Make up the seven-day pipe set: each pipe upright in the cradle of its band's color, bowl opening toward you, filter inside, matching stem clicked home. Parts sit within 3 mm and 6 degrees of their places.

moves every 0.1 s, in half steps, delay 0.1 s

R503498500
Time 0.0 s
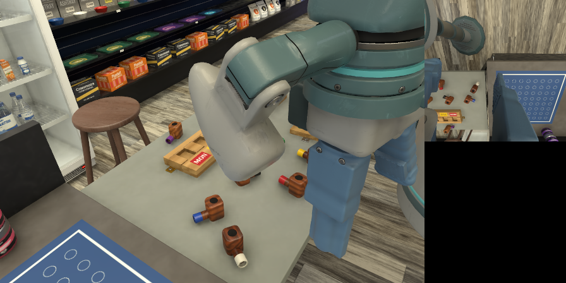C533 R515555295500600500420500440090e567417328

B505500500
B517499500
B529498500
B531498500
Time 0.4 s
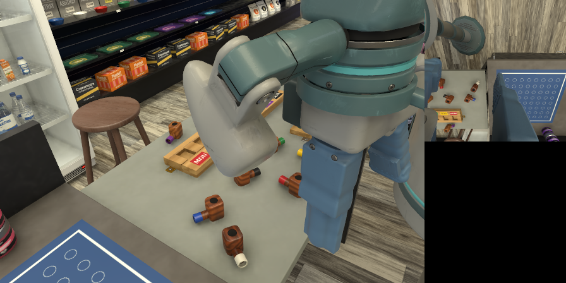C533 R514555297499600501420500440090e566417330

B522499500
hold
hold
hold
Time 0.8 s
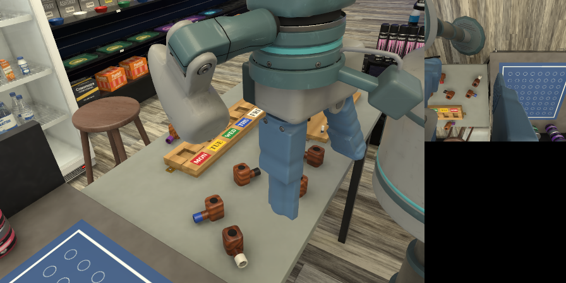C533 R508555305500600500420500440090e561417338

hold
hold
hold
hold
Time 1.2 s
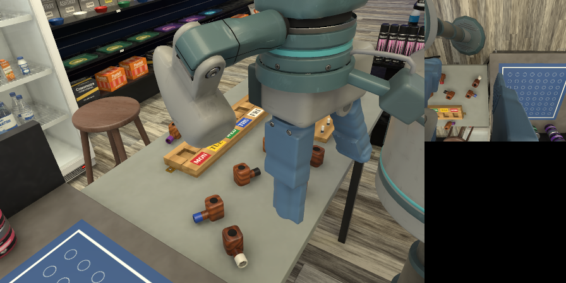C533 R509555305500600500420500440090e561417338

hold
hold
R503502500
R503512500e499516499
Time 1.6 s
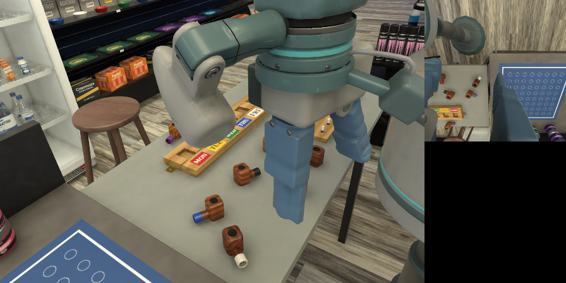C533 R509555305500600500420500440090e561417338

R503524500e499530499
R504534501e500540500
R501542501e496544499
R501552501e491550495
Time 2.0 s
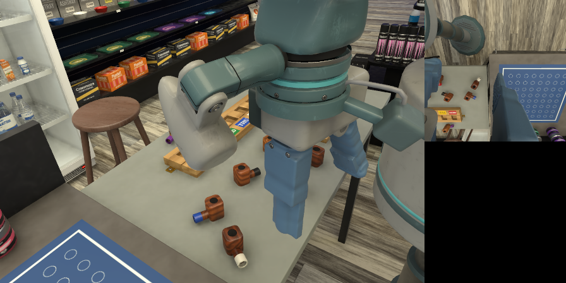C533 R509561305500600500420500440090e560423338

R503550500e491548495
R503540500e499542499
R503536500e500542500
R503538500e499544499
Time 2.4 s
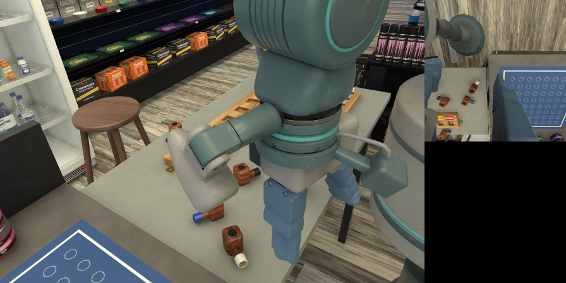C533 R509571305500600500420500440090e560432337

R503540500e497544497
R501538501e499542499
R501538501e499542499
R503540500e497544497
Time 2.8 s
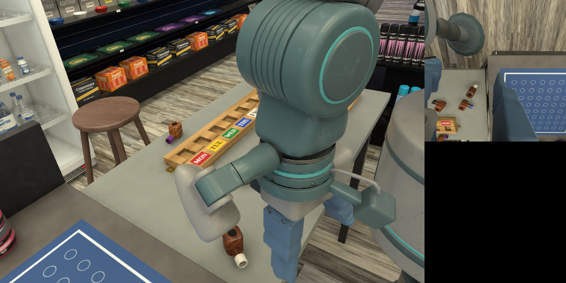C533 R509580305500600500420500440090e560441337

R503538500e499544499
R503538500e500544500
R503540500e499544499
R503540500e499544499
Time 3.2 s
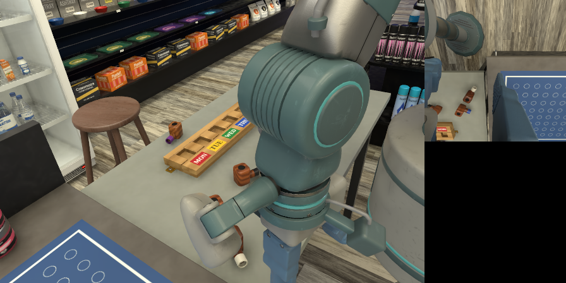C533 R509589305500600500420500440090e560450337

R503540500e497544497
R501538501e499542499
R501538501e499542499
R503536500e500542500
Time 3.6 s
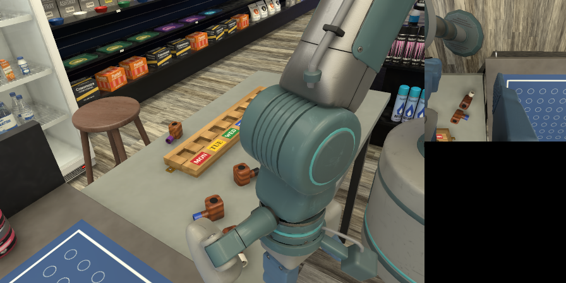C533 R509598305500600500420500440090e560459337

R503530500e504540501
R503520500e503530503
Re501516501
hold
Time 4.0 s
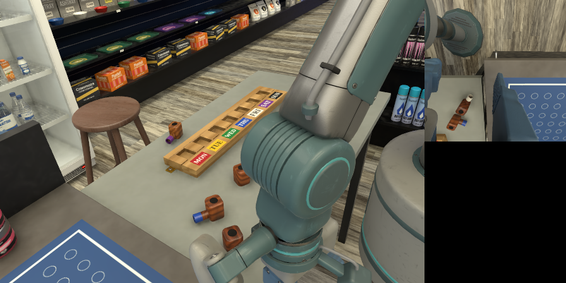C533 R509604305500600500420500440090e561467338

hold
hold
hold
R506500514499500499465
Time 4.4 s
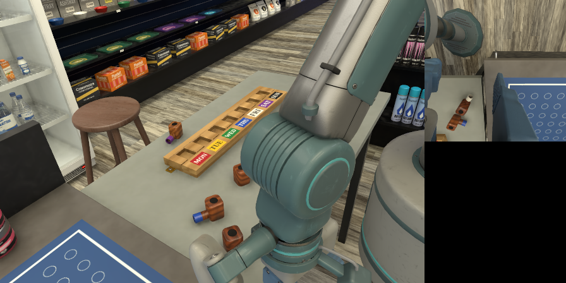C533 R509604305500600500420500440090e561467338

R514500532496500496500
R522498559491500495500
R530498583488498492500
R533498597487498491500
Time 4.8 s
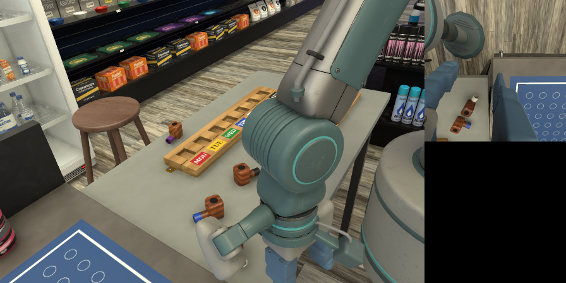C533 R512604314503600496420500440057e561466342

R536500602488498489500
R537500604488498489500
R539500602487498488500
R539498602487498488500
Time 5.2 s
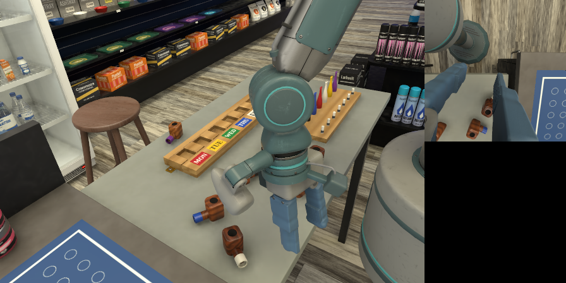C533 R519605335511598486421500438055e563462355

R536498602488498489500
R537498604488498489500
R537500604490498488500
R537500604490498488500
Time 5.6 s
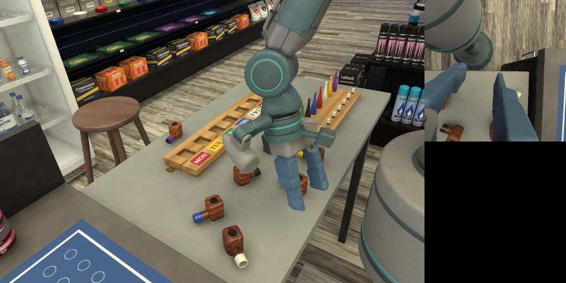C533 R527605357519595475422499438055e563462368

R537500604490498488500
R539500605490496488500
R539498605490496488500
R537498604487498488500
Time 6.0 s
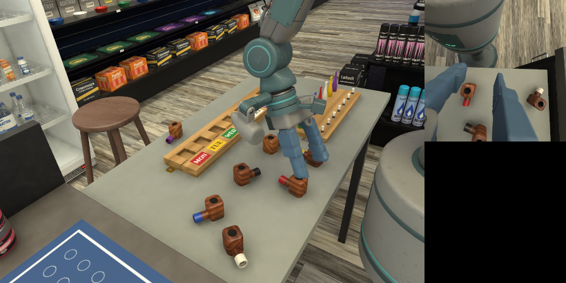C533 R534605380527590467423499436055e561464382

R537498604487498488500
R537500606490496488500
R539500605490496488500
R536502602490496488500
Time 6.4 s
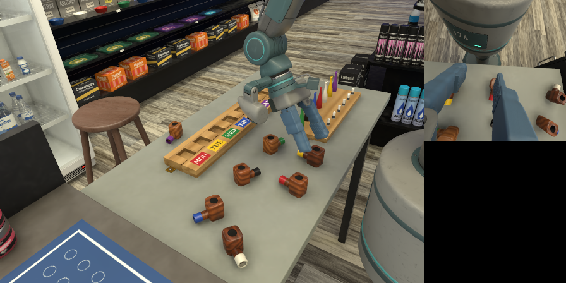C533 R542605402534584458424499436055e560469398

R534508598490496488500
R529516580491498489500
R522524559494498492500
R512524534
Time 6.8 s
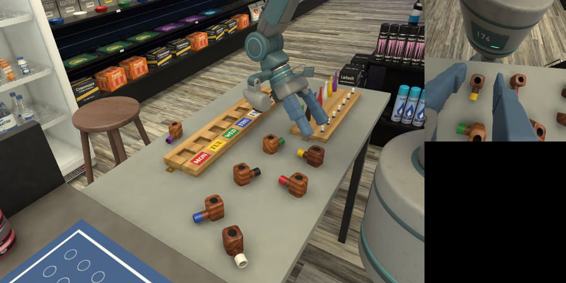C533 R548607420540577451424498435055e559477414

R506520514
R503510503
hold
hold
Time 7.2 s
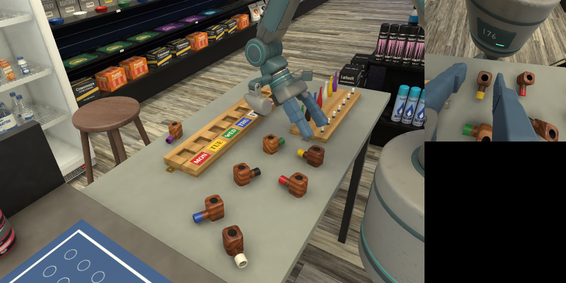C533 R549611423542577451425499434055e558481418

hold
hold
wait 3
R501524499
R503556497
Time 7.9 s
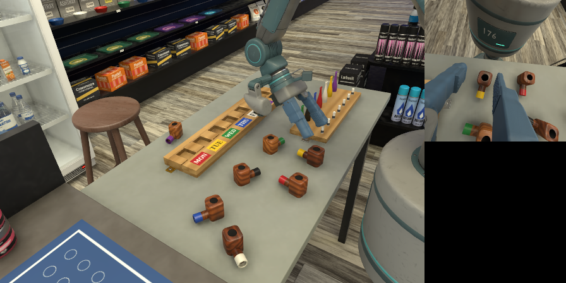C533 R549611424542577452425500434055e558481418

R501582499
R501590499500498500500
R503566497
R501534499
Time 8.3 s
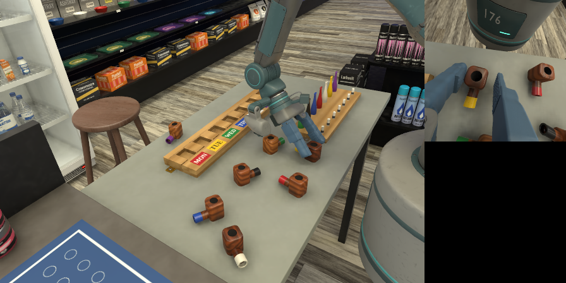C533 R549629423543576451425500434055e551492425

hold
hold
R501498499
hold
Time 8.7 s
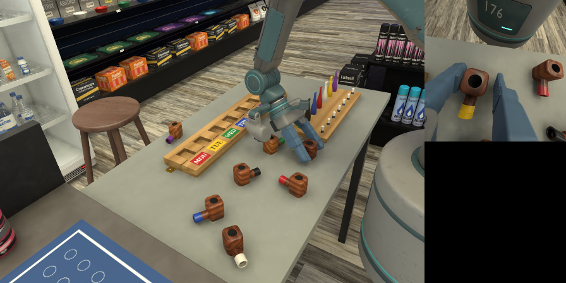C533 R549631423543576452425500434055e549495427

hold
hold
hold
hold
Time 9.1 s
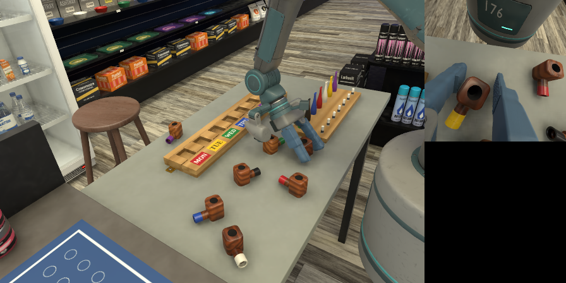C533 R549631423543577452425500434055e549495427

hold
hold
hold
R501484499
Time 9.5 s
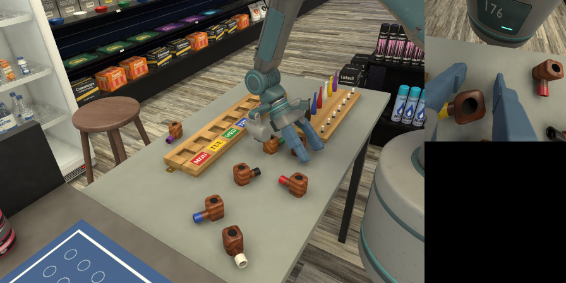C533 R549631423543577452425500434055e549495427

R501470499501502499500
R501462501503512500500
R500464503504522501500
R499468507507530501500
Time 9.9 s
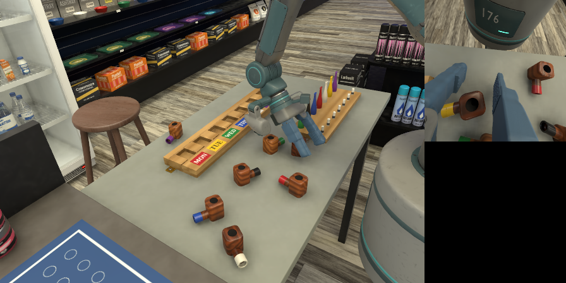C533 R549626424540577451422501438055e552492425

R495474509507534501500
R493478513509536503500
R495482517510536501500
R495484520510536501500
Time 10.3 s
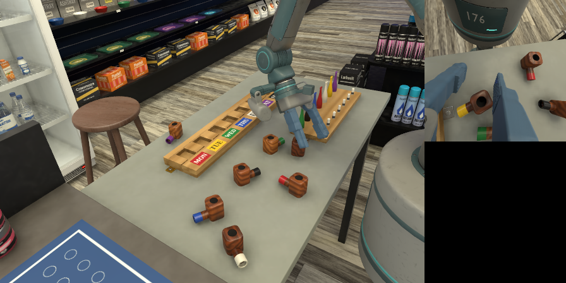C533 R548621426526581447408503460055e559486425

R492486520507536501500
R491486522507536501500
R492488523510536501500
R492488523510536501500
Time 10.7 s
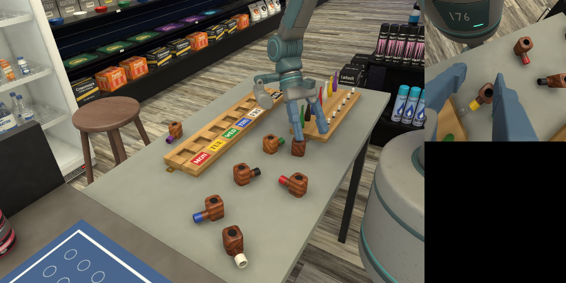C533 R546618431511584447401504486055e566482426

R494490524510536501500
R494492524509536503500
R494490524509536503500
R492492523510534501500
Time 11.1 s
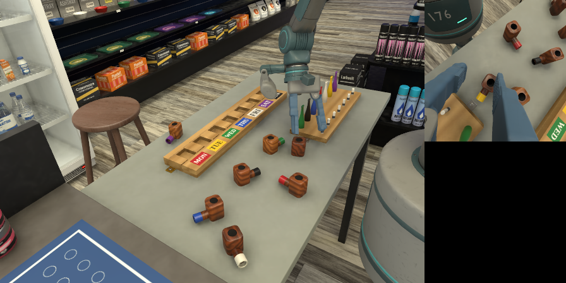C533 R544616436496588452401503513055e571479426

R492494523510532501500
R492498520507528501500
R495502517506522500500
R498508511504512501500
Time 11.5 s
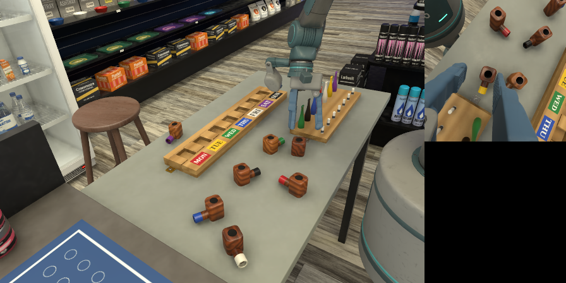C533 R543616441486590459406501535055e576476425

R499510507
R500508503
hold
hold
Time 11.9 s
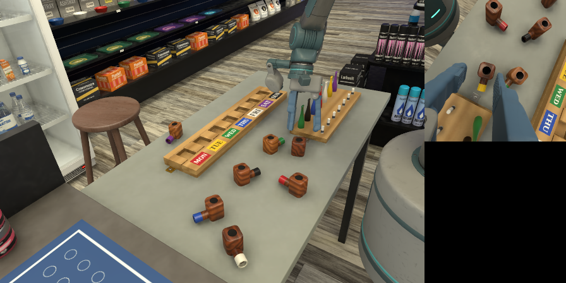C533 R542618443484591461408500538055e576478426

hold
hold
R500516497500502500500
R500538494
R498556496
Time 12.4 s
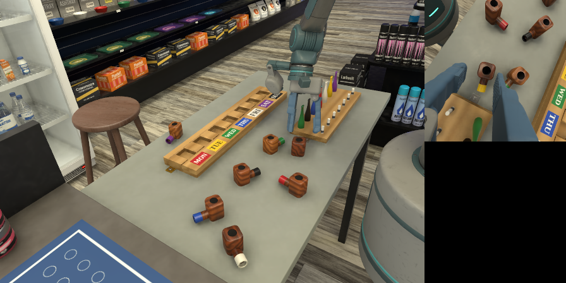C533 R542620443483591461408500539055e575478427

R500558497
R501544499
R501524499
R501508496
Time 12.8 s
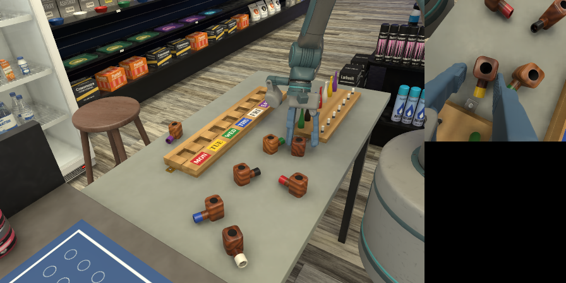C533 R542631443483590461408500539055e572486434

hold
R501498499
hold
R500498500500500500460
